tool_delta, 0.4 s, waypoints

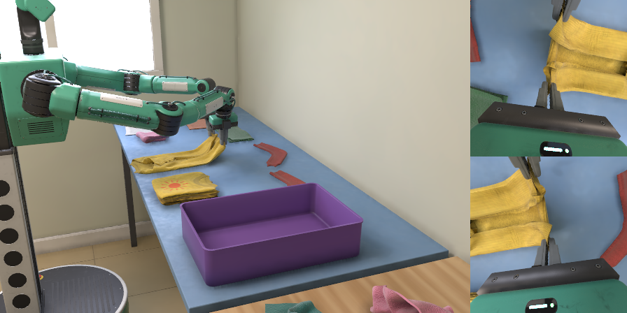R -61 652 1981, -3 99 15, 92 -3 38, 4. L -116 652 2101, 9 99 -13, -92 4 -40, 6. Base. Camera 740, -1 34 94, 100 2 0

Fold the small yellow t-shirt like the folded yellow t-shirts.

R501500493500500500502 L502500492501500500501 B500500500
